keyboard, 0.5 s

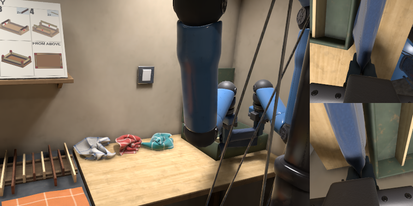R 505 423 1141, 13 98 18, -47 -10 88, 8. L 320 423 1041, 13 98 17, 47 9 -88, 9. Base. Camera 549, 1 26 97, 100 -5 0

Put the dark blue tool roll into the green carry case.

R> d22 w56 k2 l1 x4 L> d22 w56 k2 l1 x3
